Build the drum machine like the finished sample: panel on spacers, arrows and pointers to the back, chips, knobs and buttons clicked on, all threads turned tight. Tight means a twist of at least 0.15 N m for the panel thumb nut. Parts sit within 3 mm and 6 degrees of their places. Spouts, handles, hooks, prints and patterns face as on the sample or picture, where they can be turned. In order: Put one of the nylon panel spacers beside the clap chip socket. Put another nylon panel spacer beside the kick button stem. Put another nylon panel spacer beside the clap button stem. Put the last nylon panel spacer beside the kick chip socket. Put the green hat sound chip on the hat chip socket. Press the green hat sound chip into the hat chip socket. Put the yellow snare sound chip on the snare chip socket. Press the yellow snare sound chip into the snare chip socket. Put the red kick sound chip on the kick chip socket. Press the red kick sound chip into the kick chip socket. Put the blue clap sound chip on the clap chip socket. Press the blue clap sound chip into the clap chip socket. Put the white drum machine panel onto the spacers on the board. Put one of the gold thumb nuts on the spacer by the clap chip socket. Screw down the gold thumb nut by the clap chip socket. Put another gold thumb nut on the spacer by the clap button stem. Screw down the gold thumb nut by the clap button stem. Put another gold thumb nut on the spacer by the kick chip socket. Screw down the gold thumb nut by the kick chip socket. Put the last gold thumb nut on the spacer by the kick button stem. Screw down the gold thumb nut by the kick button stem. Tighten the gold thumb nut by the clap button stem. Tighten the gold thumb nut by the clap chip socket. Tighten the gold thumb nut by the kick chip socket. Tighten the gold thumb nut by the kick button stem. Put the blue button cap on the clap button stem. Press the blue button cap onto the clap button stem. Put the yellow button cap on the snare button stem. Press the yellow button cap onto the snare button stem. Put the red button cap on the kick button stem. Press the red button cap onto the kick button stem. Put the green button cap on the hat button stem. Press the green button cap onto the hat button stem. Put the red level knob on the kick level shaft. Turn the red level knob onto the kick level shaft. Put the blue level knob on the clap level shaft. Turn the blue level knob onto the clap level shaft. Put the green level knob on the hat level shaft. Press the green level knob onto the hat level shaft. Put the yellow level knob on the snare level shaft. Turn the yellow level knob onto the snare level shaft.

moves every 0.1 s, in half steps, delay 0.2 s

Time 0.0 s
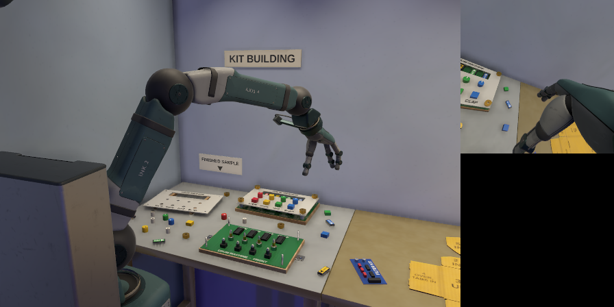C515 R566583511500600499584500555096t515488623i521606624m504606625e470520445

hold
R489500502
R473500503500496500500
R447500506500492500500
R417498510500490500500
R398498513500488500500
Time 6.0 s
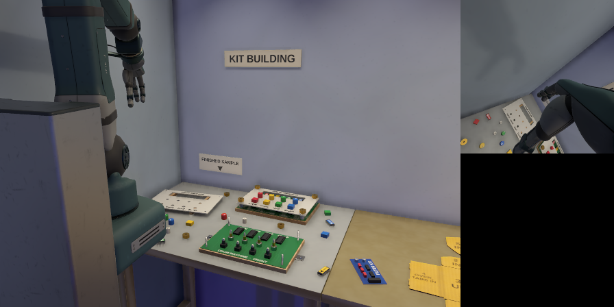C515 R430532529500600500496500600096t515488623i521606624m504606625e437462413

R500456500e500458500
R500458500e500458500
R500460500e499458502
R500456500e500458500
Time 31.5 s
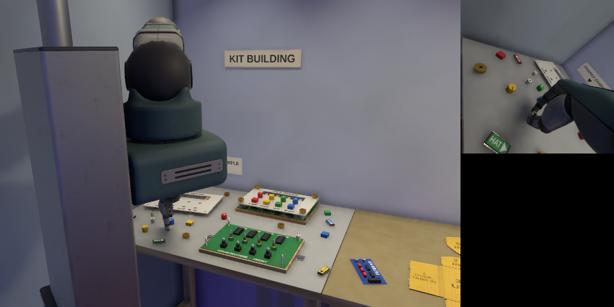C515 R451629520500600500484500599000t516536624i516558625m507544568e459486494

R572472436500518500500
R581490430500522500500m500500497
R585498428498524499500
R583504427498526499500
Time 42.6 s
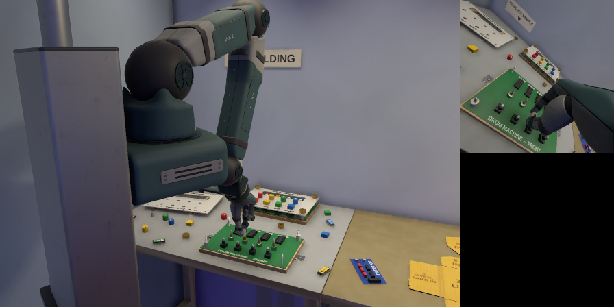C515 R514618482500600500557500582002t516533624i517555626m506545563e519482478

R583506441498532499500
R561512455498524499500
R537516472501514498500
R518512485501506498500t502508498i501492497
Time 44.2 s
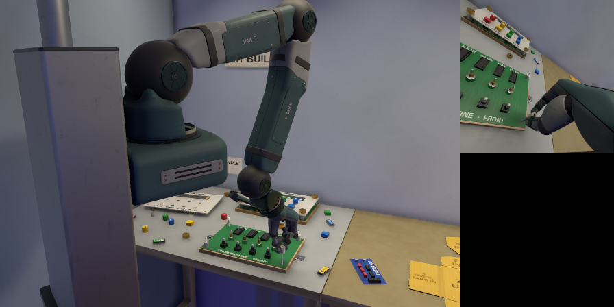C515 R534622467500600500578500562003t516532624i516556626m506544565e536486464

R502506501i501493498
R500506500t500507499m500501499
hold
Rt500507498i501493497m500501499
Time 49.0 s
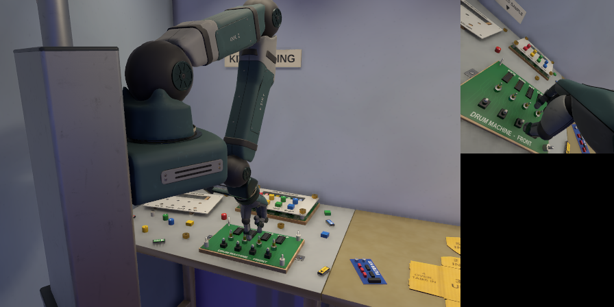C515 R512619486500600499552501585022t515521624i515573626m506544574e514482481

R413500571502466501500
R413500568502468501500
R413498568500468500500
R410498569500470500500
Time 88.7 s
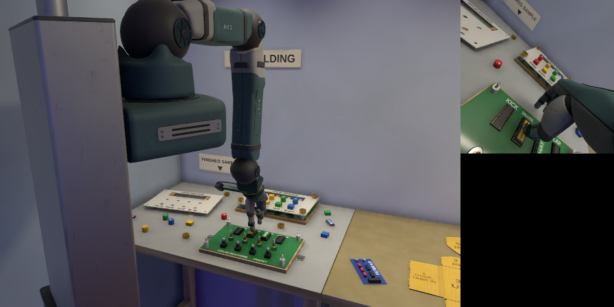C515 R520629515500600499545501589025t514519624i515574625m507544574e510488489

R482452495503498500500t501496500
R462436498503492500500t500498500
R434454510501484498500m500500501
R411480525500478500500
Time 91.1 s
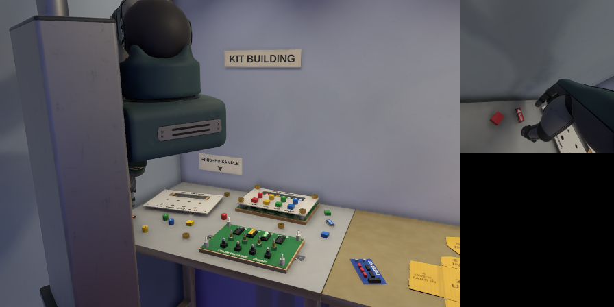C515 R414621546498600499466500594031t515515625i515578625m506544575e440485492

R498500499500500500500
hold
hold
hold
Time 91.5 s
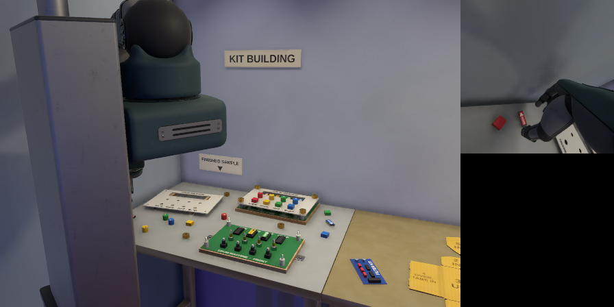C515 R413621546498600499466500594031t515515625i515578625m506544575e439486492

R498510489500498500500t500493500i501507500
R493526475501494498500
R489544460502490497500i500505500
R486556454502488497500
R491550471501492498500
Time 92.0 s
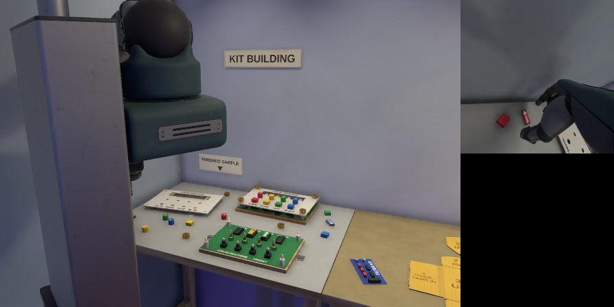C515 R412626541499600500462500592040t515509625i515585625m506544575e438489491

R498538496
R503520517500502500500
R508506527
R510498531500504500500
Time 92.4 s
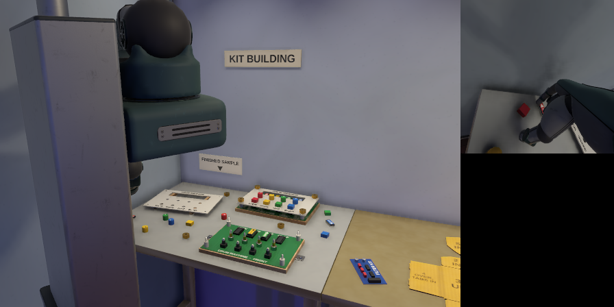C515 R411634538500600500459500591041t515508625i515585625m506544575e437497491

R514500529500506500500
R518500527500506500500
R518500520500504500500
R511498512
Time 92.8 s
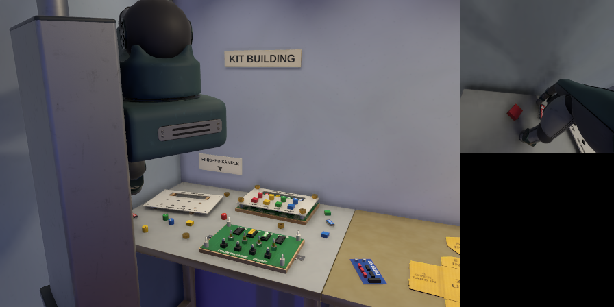C515 R413635544500600500462500593041t515508625i515585625m506544575e439499492

R505496503
R498480499
R497466500
R506470516499506502500
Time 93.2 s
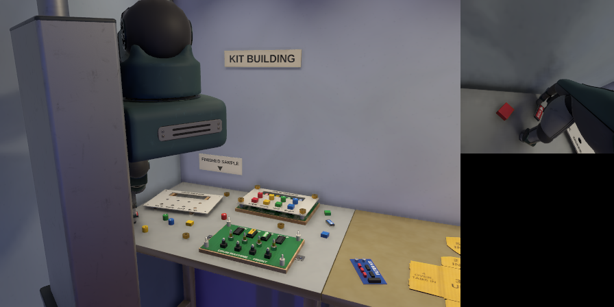C515 R415634546500600500463500593041t515508625i515585625m506544575e440498492

R516482529498512506500
R514492522499510504500
R506496509499504502500
hold
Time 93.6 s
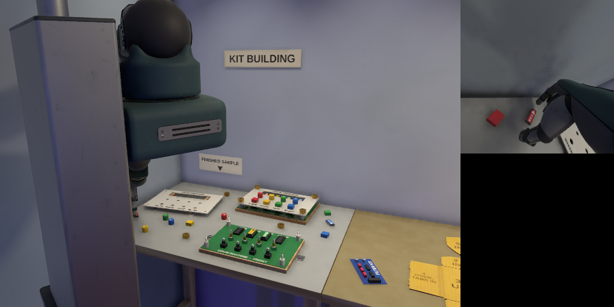C515 R417628551497600499469500595041t515508625i515585625m506544575e442494493

hold
hold
R501506506t500504500i500495500
R498514510
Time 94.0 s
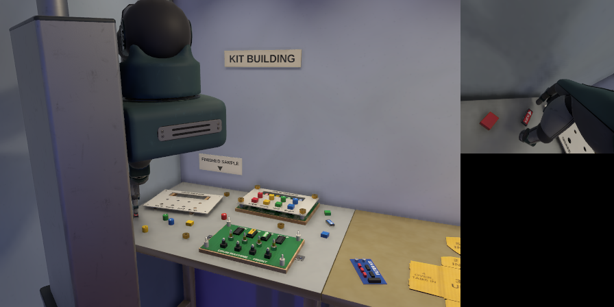C515 R417628551497600499469500595041t515508625i515585625m506544575e442494493

R497522508i500495500
R499526504t500503500i500495500
R500524503t500503500i500495500
R500520500t500503500i500495500
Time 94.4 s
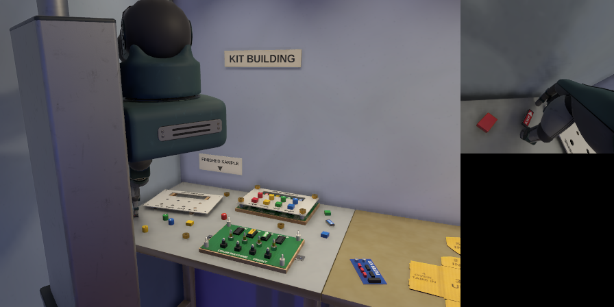C515 R416632552498600499469500595035t515512625i515580625m506544575e442499493

Rt500504500i500495500
Rt500504500i500495500
Rt500505500i500495500
Rt500505500i500495500
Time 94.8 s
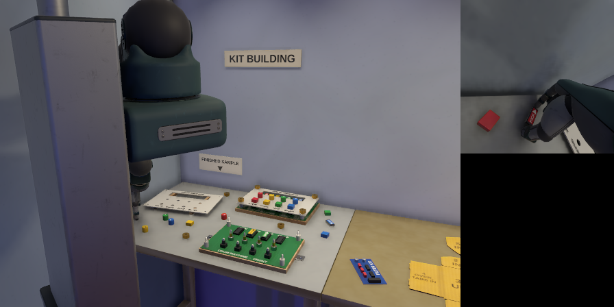C515 R416635553498600499469500595028t515516625i515574625m507544575e442502493

Rt500505500i500494500
Rt500505500i500494500
R501502498t500503499i501497499
Rt500507498i501493498m500500498
Rt501511498i502489497m500500497
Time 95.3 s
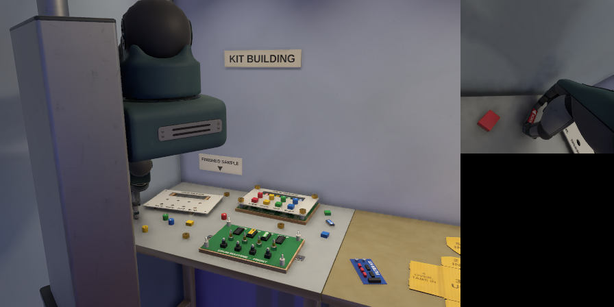C515 R416635553497600499469500595021t515520625i515569626m507544575e442502493

Rt501512498i502488497m500500497
Ri502487497m500500497
Ri501488497m500500497
Rm500500497
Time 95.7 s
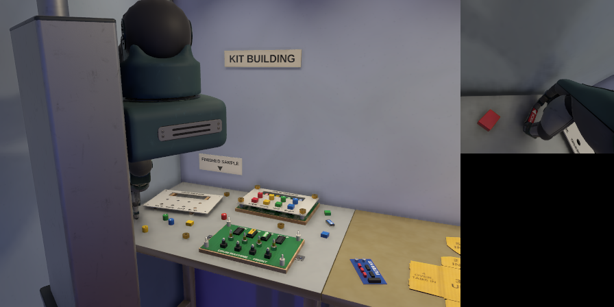C515 R416635553497600499469500595020t515522624i516569625m507544572e442502493

Rm500500497
R500498500
R500484500t501512498m500500497
R503464500
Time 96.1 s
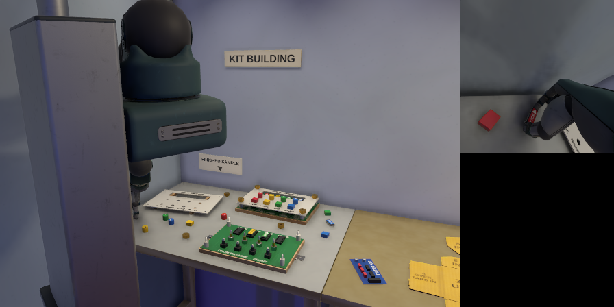C515 R416635552498600499469500595020t515521624i515568625m507544567e442502493

R517438493500502500500m500500497
R538424485500506500500
R566444473499512502500
R588470462499516502500m500501498
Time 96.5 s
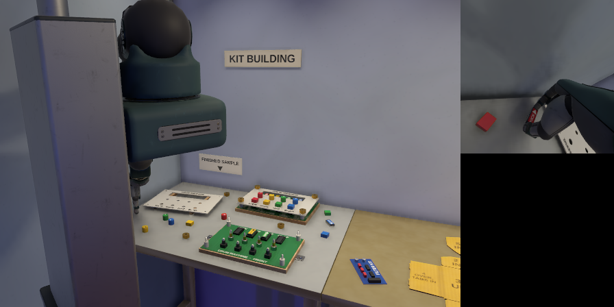C515 R419625552498600500470500595020t515522624i515568625m507544565e444489494

R599490457500518500500
R602498457500520500500
R603500458497520500500
R603500458498522499500
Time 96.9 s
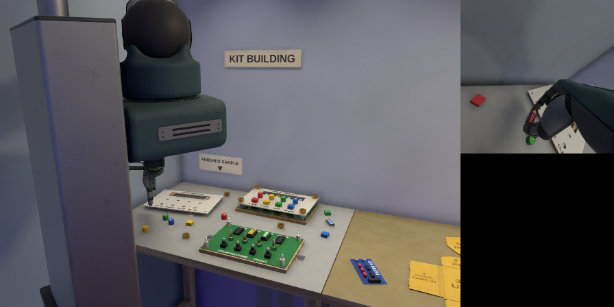C515 R437619543497600500482499598020t515522624i515568625m507545562e454481496

R603502458500522500500
R603502458500524500500
R604500456500524500500
R604500456500526500500
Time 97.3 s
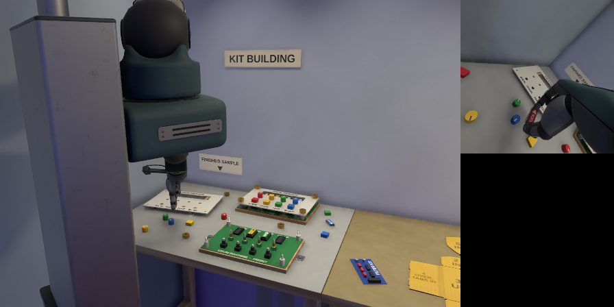C515 R459619534496600500499500600020t515522624i515568625m507545562e467479497

R604500456499526502500
R604500456497528500500
R604500456500528500500
R604504456500528500500
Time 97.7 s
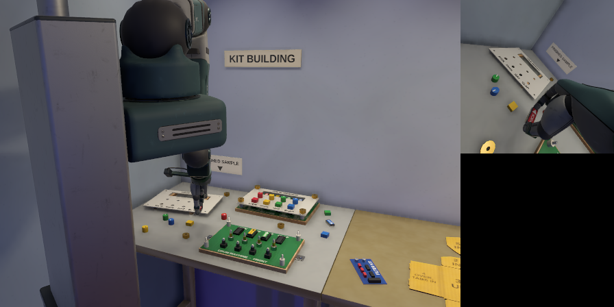C515 R480619525495600501518500598020t515522624i515568625m507545562e484479496

R596520458500528500500
R584536464500524500500
R555540478500514500500
R527536490500506500500
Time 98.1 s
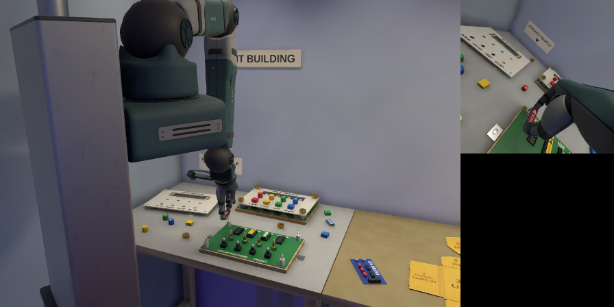C515 R503623515495600502540500592020t516522624i515568625m507545562e500483493

R511522495
hold
R501500498500500500500
R501500498
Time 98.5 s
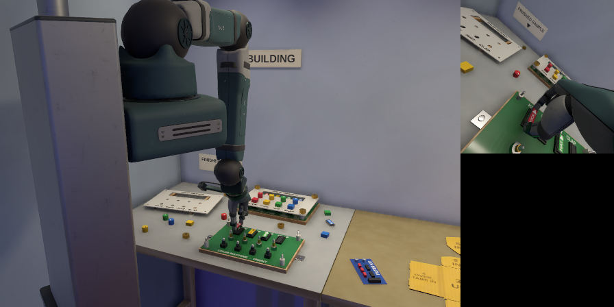C515 R506628514495600502543500590020t516522624i515568625m507545562e502488492

hold
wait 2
R502504501
R502508501500498500500
R502508501
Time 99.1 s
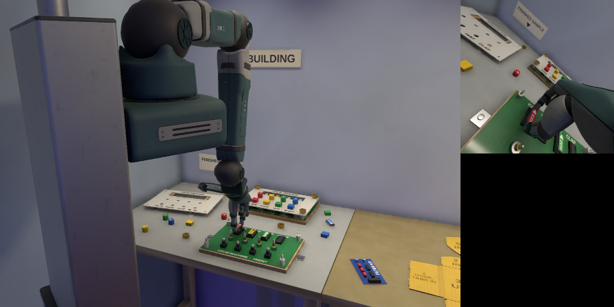C515 R506629514495600502543500590020t516522624i515568625m507545562e503488492

R502506501
R502506501500500500500
R500506500
hold
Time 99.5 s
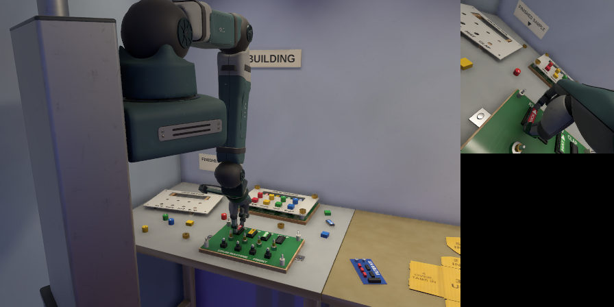C515 R506630514496600502543500590020t516522624i515568625m507545562e503490492

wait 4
Rt500506499i501494499
Rt500499500i500499500
Rt500498500i500502500
Rt500497500i500503500
Ri500502500
Rt500499500
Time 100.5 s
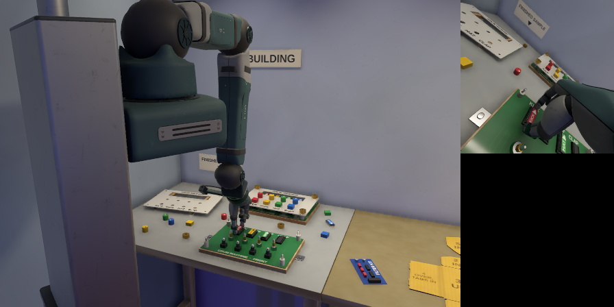C515 R506631514495600502543500590024t516519625i515571625m507545562e503490492

R502492501t500501500
R500478503t500501500
R507478515500494497500i500501500m500499504
R515490535497488493500i500502500m500498507
R516504536497488493500t499501500m500498508
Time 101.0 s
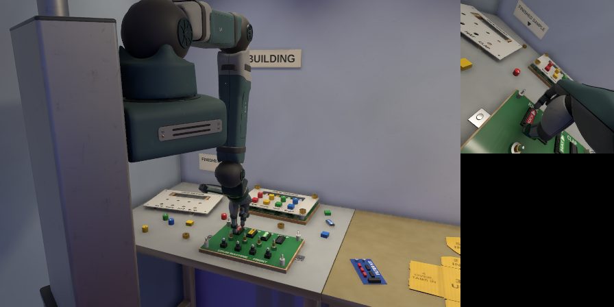C515 R507628515496600502542500591024t516519624i515571625m507545562e503487492

R508512520498494496500m500500506
R502514504m500501505
R501514498
R501516498
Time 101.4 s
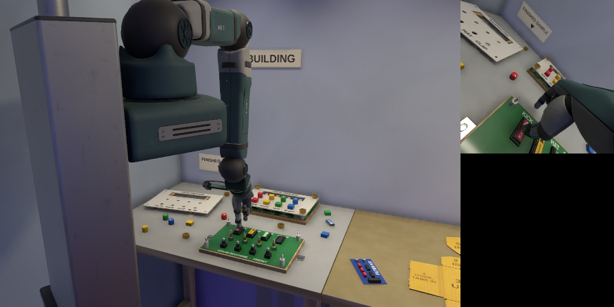C515 R509628520500600500536501593024t515519624i515573625m507543571e502487492

hold
Rt500502500
hold
R501514498
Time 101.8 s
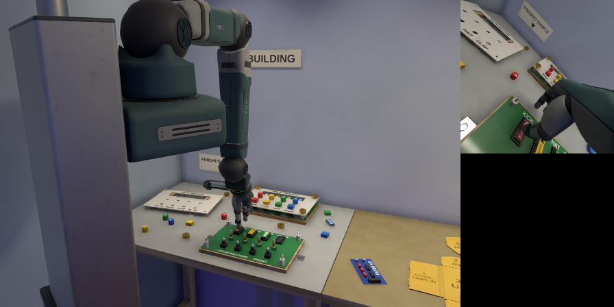C515 R509629520499600499537501593025t515519624i515574625m507544574e502488492

Rt500502500
hold
R501506496t500490501i500512500
R499492494t500488500
R509470491504502498500t500485500
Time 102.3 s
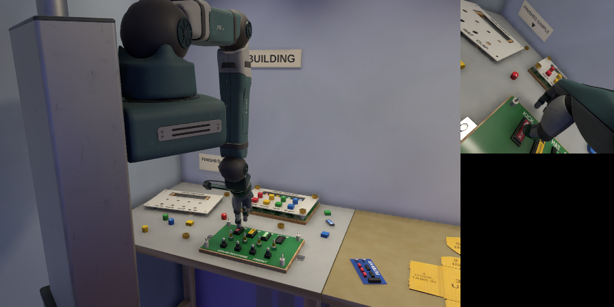C515 R509629520499600499536501593030t515516625i515580626m507544574e502487492

R523448492503506500500t500493500
R548450497502512501500t500499500
R580472508500518500500t500502500
R599492516500520500500
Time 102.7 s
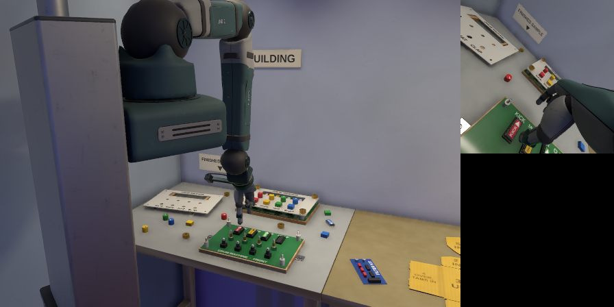C515 R514620519500600500541500591044t515506624i515585625m507544574e506479490

R607498519502522501500
R606500516502520501500
R606500516500518500500
R606500516500518500500
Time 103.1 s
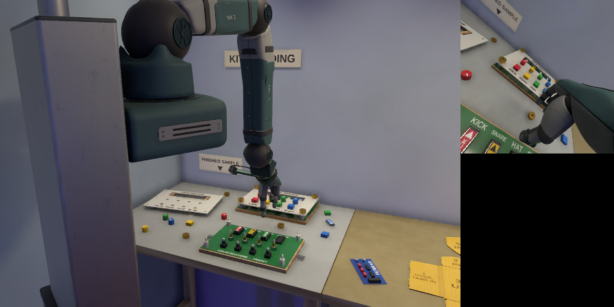C515 R536619523499600501555500584042t515508624i515585625m507544574e516480484

R606500516502518501500
R606500516501516498500
R607500514501514498500
R602510515500514500500
